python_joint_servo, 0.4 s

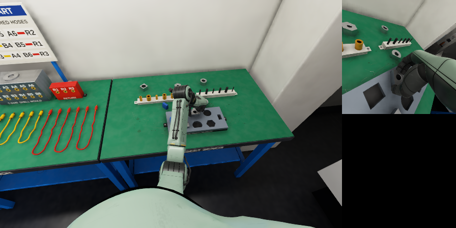R joints 31 29 87 -26 -89 41, 597 -402 57, 0 0 -100, 21 -98 0, 44, tips 19 25 148, 31 88 150, 8 89 150, -14 52 67. Torso joints 617. Base. Camera 100 -32 772, 58 -26 -77, -41 -91 0
arm.servo_j([0.547, 0.499, 1.522, -0.447, -1.545, 0.710])
arm.gripper.move(0.044)
arm.move_thumb(0.019, 0.025, 0.148)
arm.move_index(0.031, 0.088, 0.150)
arm.move_middle(0.008, 0.089, 0.150)
arm.move_ring(-0.014, 0.052, 0.067)
torso.move(0.617)
base.move(0.000, 0.000, 0.000)

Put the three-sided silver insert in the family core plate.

arm.servo_j([0.547, 0.495, 1.514, -0.448, -1.533, 0.717])
arm.gripper.move(0.030)
arm.move_thumb(0.022, 0.047, 0.144)
arm.move_index(0.030, 0.077, 0.148)
arm.move_middle(0.007, 0.077, 0.147)
